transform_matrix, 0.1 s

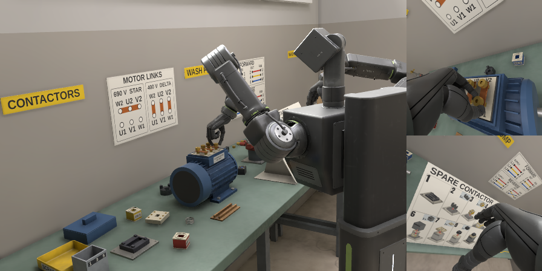R 382 -266 302, 0 0 -100, 100 0 0, 81, tips 13 -10 103, 18 89 104, 3 90 105, -11 90 102, -24 88 86. L 511 141 200, 1 0 -100, -37 -93 -1, 8, tips 13 -25 104, 13 -55 105, 6 -37 62, -9 -34 55, -18 -33 50. Base. Camera -795 920 599, 85 -47 -23, -50 -87 -7
right matrix: 0.000 1.000 -0.002 0.382 1.000 0.000 0.001 -0.266 0.001 -0.002 -1.000 0.302; gripper: 0.081; thumb: 0.013 -0.010 0.103; index: 0.018 0.089 0.104; middle: 0.003 0.090 0.105; ring: -0.011 0.090 0.102; little: -0.024 0.088 0.086
left matrix: 0.931 -0.366 0.007 0.511 -0.366 -0.931 0.003 0.141 0.005 -0.006 -1.000 0.200; gripper: 0.008; thumb: 0.013 -0.025 0.104; index: 0.013 -0.055 0.105; middle: 0.006 -0.037 0.062; ring: -0.009 -0.034 0.055; little: -0.018 -0.033 0.050
base: 0.000 0.000 0.000

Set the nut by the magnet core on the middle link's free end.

right matrix: 0.000 1.000 -0.003 0.382 1.000 0.000 0.001 -0.266 0.001 -0.003 -1.000 0.302
left matrix: 0.914 -0.406 0.006 0.511 -0.406 -0.914 0.004 0.141 0.004 -0.006 -1.000 0.200; gripper: 0.004; thumb: 0.013 -0.029 0.104; index: 0.013 -0.052 0.105; little: -0.017 -0.033 0.049
